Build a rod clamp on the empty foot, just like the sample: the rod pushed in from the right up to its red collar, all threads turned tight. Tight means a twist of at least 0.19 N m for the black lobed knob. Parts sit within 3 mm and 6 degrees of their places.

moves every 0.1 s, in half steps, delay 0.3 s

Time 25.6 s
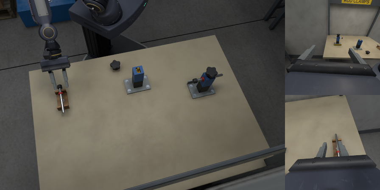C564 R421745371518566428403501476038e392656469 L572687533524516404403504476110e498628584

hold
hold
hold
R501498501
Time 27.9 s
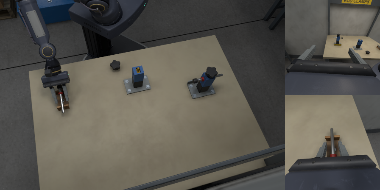C564 R421762366520567429404500473038e385669460 L572687533525516404403504476110e498628584

hold
hold
hold
hold
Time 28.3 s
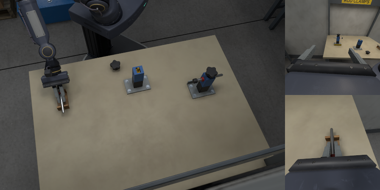C564 R420762366520567429404500473012e385669460 L572687533525516404403504476110e498628584

hold
R501470501500498500500
R504444501500494500500
R511432502500482500500
R520436505500468500500
R530444509500460500500e515474519
R541454511500460500500e508486515
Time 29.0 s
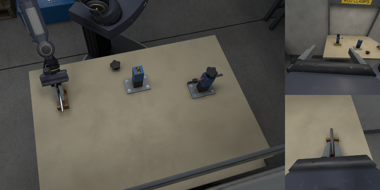C564 R421756366521567429404500472011e388664461 L572686533525516404403504476110e498628584

R550462514500460500500e504492507
R559470517499460499500e504496498
R561476516499460499500e503500491
R566482518500460500500e500504486
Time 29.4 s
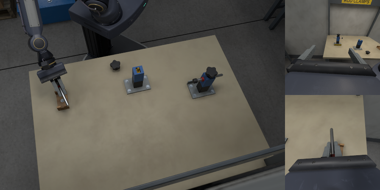C564 R428744368540567438416500446011e392656465 L572687533525516404403504476110e498628584

R564488519500460500500e499506480
R563492521500460500500e498508476
R563494521500460500500
R563496521500460500500
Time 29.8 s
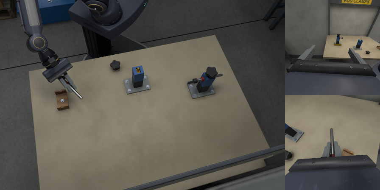C564 R439740371555567450432500427011e393656463 L572687533525516404403504476110e498628584

R563498521500460500500
R563500521500460500500
R562500522500462500500
R562500522500462500500
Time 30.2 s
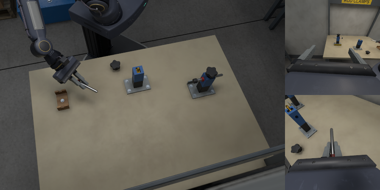C564 R452739375567567467456500410011e393658458 L572686533525516404403504476110e498628584

R559502522500460500500
R562502522500460500500
R559502522500462500500
R557500524500462500500
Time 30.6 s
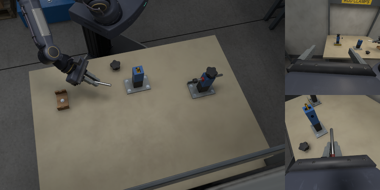C564 R464739380573567487483500402011e394661449 L572687533525516404403504476110e498628584

R555500524500462500500
R549500521500466500500
R532500513500478500500
hold
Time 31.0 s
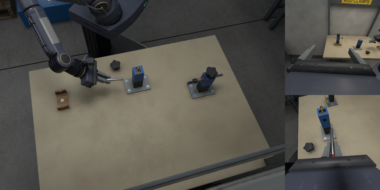C564 R478740385573567511514500401011e397666436 L572687533525516404403504476110e498628584

hold
hold
hold
hold
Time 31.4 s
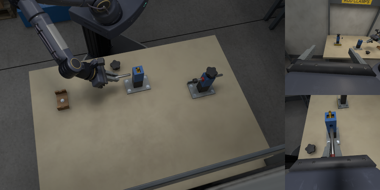C564 R483740387571567521527500404011e399667432 L572687532525516404403504476110e498628584

R510498504
R519498506500502500500
R520498508
R519498506
R520498508
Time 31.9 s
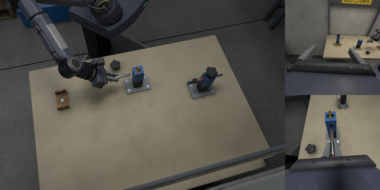C564 R484740387571567520527500404011e399667432 L572687532525516404403504476110e498628584

R523498508
R526498508
R526498508
R527498509
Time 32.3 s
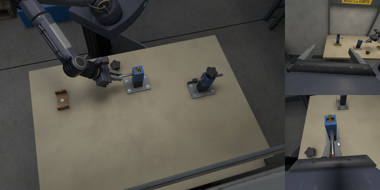C564 R488740389571567520526500404011e401666430 L572687532525516404403504476110e498628584

R527498509
R527498509
R526498508
R516498507
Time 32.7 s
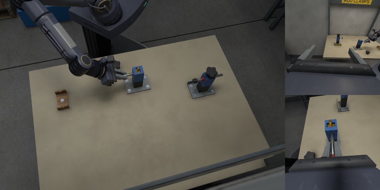C564 R494740390572567520526500403011e403666428 L572687532525516404403504476110e498628584

hold
hold
hold
R500498500
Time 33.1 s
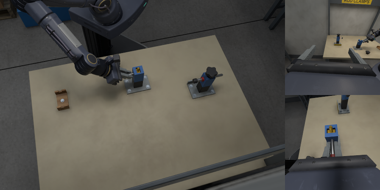C564 R498740391571567520526500404011e405665427 L572687532525516404403504476110e498628584

hold
R501498501499500499520
hold
hold
R499498501
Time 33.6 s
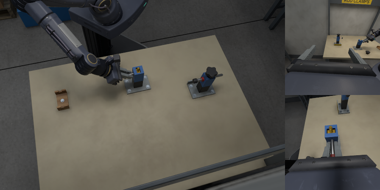C564 R498740391572567520526500403011e405666427 L572687532525516404403504476110e498628584

hold
hold
R484500496
R457500490e481508515
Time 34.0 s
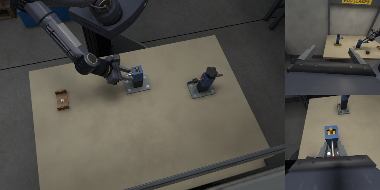C564 R498740391572567519526500403031e404666427 L572687533525516404403504476110e498628584

R430502484e471512525
R416502481e468514528
R417504480e473512526
R426502483e478510521
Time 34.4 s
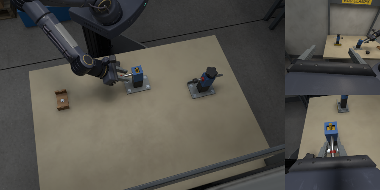C564 R493740390572567519526500403031e403666428 L572687532525516404403504476110e498628584

R446502488e485508513
R474500495e495504506
hold
hold
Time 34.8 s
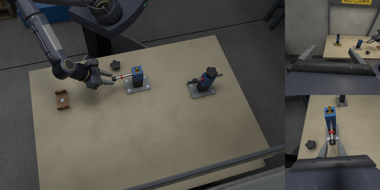C564 R476741385572567519526500403031e397669434 L572686532525516404403504476110e498628584

R501498501500500503481
hold
R501498501500500500500
hold
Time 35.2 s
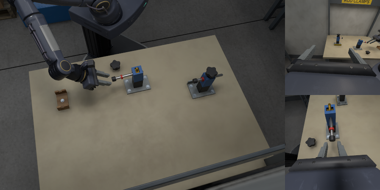C564 R474741385572567519526500403031e396669434 L572687533525516404403504476110e497628584

hold
hold
hold
hold
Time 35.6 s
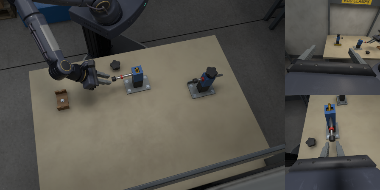C564 R474741385572567519526500404015e396669434 L572687532525516404403504476110e497628584

R507500504
R519500506
R530498509
R534498510
R534498510
R534500510
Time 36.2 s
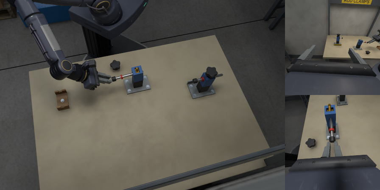C564 R476741385572567519526500403013e397669434 L572687532525516404403504476110e497628584

R531500510
R526498508
R521498506
R517498505
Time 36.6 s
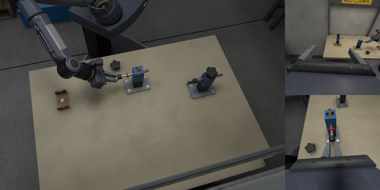C564 R483741387572567519526500403012e399668432 L572687532525516404403504476110e497628584

R511500505
R506498503
hold
hold
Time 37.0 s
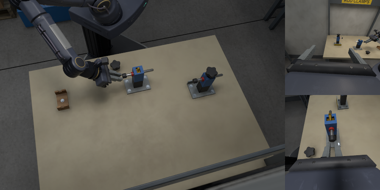C564 R487741388572567519526500403012e400667430 L572687532525516404403504476110e497628584

hold
R487480499
R472462495500500500540
R459456503500500500540
R460464520500498500540
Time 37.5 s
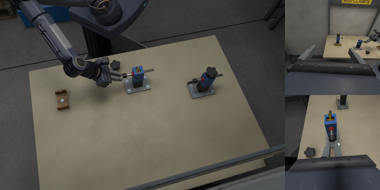C564 R487741388571567519526500403012e400667430 L572686532525516404403504476110e497628584

R466484548499496501540e483478550
R476506576500496503540e482480557
R484528590499496504536e483484556
R494542588499496504500
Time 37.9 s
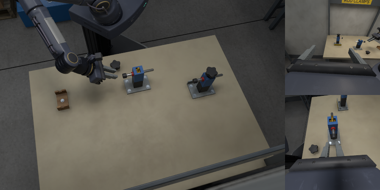C564 R480733390571567520527500404033e398661440 L572687533525516404403504476110e498628584

R503556582500496503500
R507564572500496503500
R509564549500496503500
R509556531
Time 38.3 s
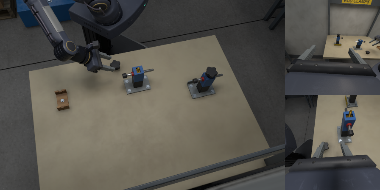C564 R477740407569570521529500404058e395659449 L572687533525516404403504476110e498628584

R506534514499498501500
hold
R500500500
hold
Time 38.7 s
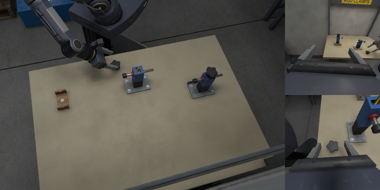C564 R478752417568570522531500405077e393663446 L572687533525516404403504476110e498628584

R503504500
R509522503
R514542505
R517550505
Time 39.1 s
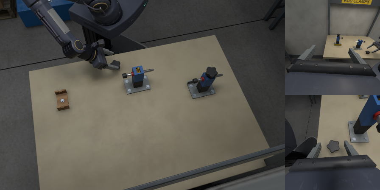C564 R478753417567571522532500405077e394663446 L572687533525516404403504476110e498628584

R516550507
R510532504
hold
hold
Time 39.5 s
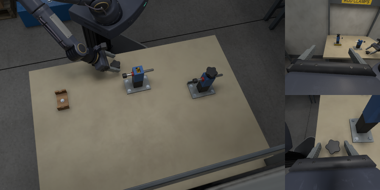C564 R481760417567570522532500405077e393668440 L572687533525516404403504476110e498628584

R500498503501500501460
R501500501501500501460
R500500500500500500460
hold
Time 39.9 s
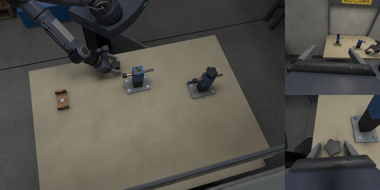C564 R482764418567571522532500405077e393671437 L572687533525516404403504476110e498628584

hold
hold
hold
R501498501500500500460
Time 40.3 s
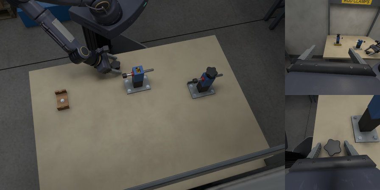C564 R482764418567571522532500405077e393671437 L572687533525516404403504476110e498628584

R501498501500500500460
R501498501500500500490
R500500503500500500490
R499500501500500500490
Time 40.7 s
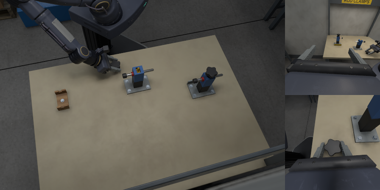C564 R482764418567571522532500405051e393671437 L572687533525516404403504476110e498628584

hold
R500498500
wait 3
R500472500500498500500
R500444500500494500500e505466527
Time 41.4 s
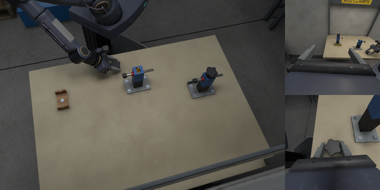C564 R482764418567571523532500405050e393671437 L572687533525516404403504476110e498628584

R501420499500490500500e511452535
R505408494500488500500e517452532
R509400487500486500500
R512402481501484499500
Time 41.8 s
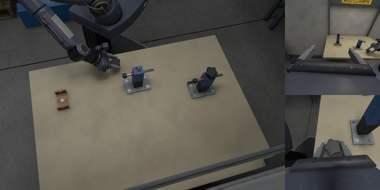C564 R482755418566571525535500406050e395665441 L572687533525516404403504476110e498628584

R518406473500484497500
R523408464500484497500
R528418452500484500500
R532432445500486500500e531500452
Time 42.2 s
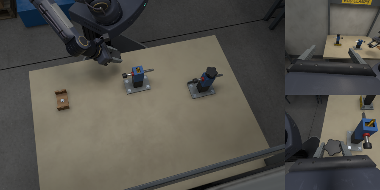C564 R484735414563571532545500411050e400656445 L572687533525516404403504476110e498628584

R529456448500488500500
R524480460501492499500
R515494475
hold
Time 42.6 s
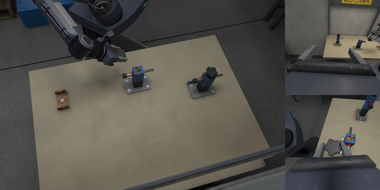C564 R490722405560571537553500415050e405654439 L572687533525516404403504476110e498628584

hold
hold
hold
hold
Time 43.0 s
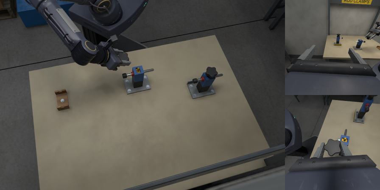C564 R492720400559570540555501417050e408656433 L572687532525516404403504476110e498628584

R499500501
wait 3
R527498495
R555500486
R572502479
R570506478
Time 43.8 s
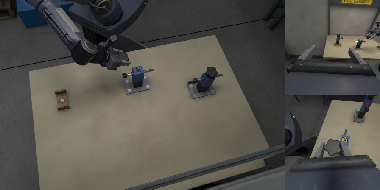C564 R492721400559570539555500416050e408656433 L572687533525516404403504476110e498628584

R552510486
R532514492
R514514497
R503514500
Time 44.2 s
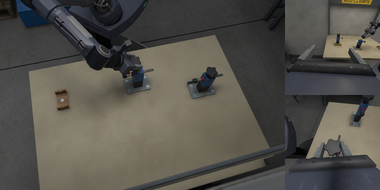C564 R506722396559570540555501417050e414659424 L572687532525516404403504476110e498628584

R499514501
R499512501
hold
hold
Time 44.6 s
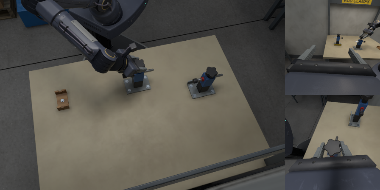C564 R509725395559570539555500416050e416661420 L572687532525516404403504476110e498628584

hold
R500506503
R500510503
R499508501
hold
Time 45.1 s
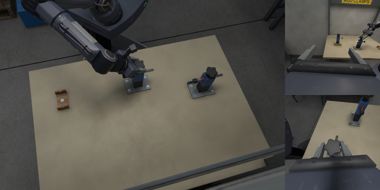C564 R509726395559570539555500417050e416662420 L572687532525516404403504476110e498628584

hold
R500502503499500501513
hold
hold
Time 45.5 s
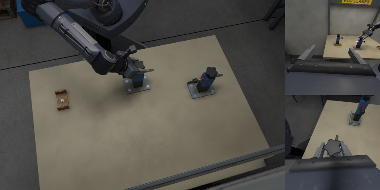C564 R509728396559570539555500417050e416663419 L572687533525516404403504476110e498628584

hold
hold
R499498501
R497498500496496504500
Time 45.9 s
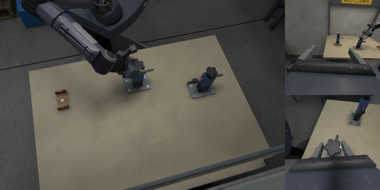C564 R509728396559571539555500417063e416662419 L572687532525516404403504476110e498628584

R496498499489486514500
R496500499482478522500
R496498499480474525500
R494498500480474525500
R494498500478474523500
